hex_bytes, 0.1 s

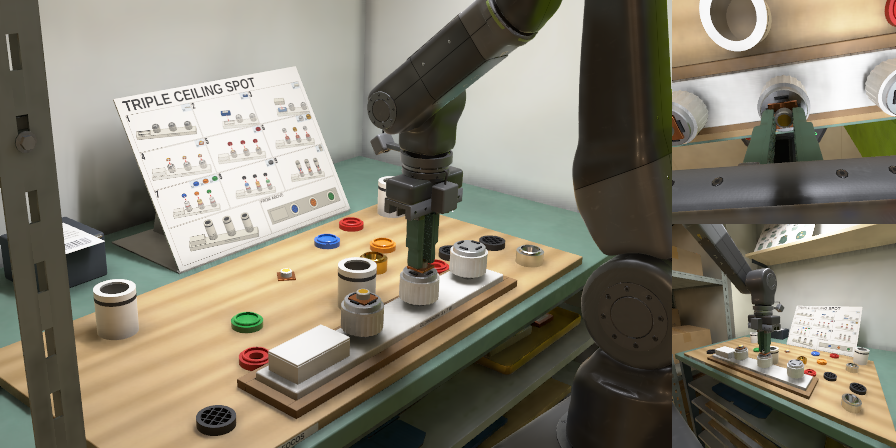R 125 462 1083, 0 100 0, 71 0 71, 16. Base. Camera 574, 1 36 93, 100 -1 0

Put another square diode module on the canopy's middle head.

8017FF80A800800800EC7800800800
